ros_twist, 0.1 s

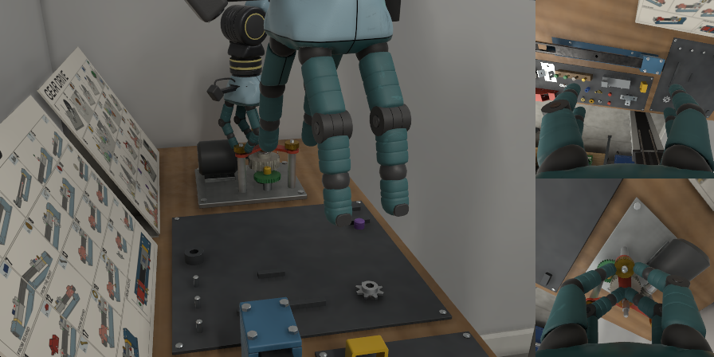R 376 -448 958, 1 0 -100, 51 -86 0, 20, tips 18 -18 130, 19 18 131, -19 5 126, -19 -5 126. L 489 163 1156, 0 0 -100, 0 -100 0, 112, tips 19 66 131, 19 -66 131, -19 -66 131, -19 66 131. Base. Camera 627 473 1286, -28 -88 -39, -95 31 -2

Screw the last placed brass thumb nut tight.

right_twist: {linear: {x: -0.002, y: 0.010, z: 0.000}, angular: {x: 0.00, y: 0.00, z: -0.35}}
right_gripper: {position: 0.005}
right_thumb: {thumb_x: 0.000, thumb_y: 0.000, thumb_z: 0.000}
right_index: {index_x: 0.000, index_y: 0.000, index_z: 0.000}
right_middle: {middle_x: 0.000, middle_y: 0.000, middle_z: 0.000}
right_ring: {ring_x: 0.000, ring_y: 0.000, ring_z: 0.000}
left_twist: {linear: {x: 0.000, y: 0.000, z: 0.000}, angular: {x: 0.00, y: 0.00, z: 0.00}}
left_gripper: {position: 0.112}
left_thumb: {thumb_x: 0.000, thumb_y: 0.000, thumb_z: 0.000}
left_index: {index_x: 0.000, index_y: 0.000, index_z: 0.000}
left_middle: {middle_x: 0.000, middle_y: 0.000, middle_z: 0.000}
left_ring: {ring_x: 0.000, ring_y: 0.000, ring_z: 0.000}
cmd_vel: {linear: {x: 0.000, y: 0.000}, angular: {z: 0.00}}
